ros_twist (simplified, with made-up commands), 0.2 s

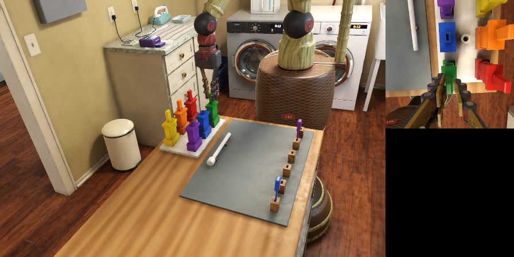R 418 -290 155, 0 0 -100, -9 -100 0, 17. Base. Camera 1490 108 708, -77 -36 -53, -36 93 -10

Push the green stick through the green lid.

twist: {linear: {x: 0.000, y: 0.000, z: 0.000}, angular: {x: 0.00, y: 0.00, z: 0.00}}
gripper: {position: 0.028}
cmd_vel: {linear: {x: 0.000, y: 0.000}, angular: {z: 0.00}}
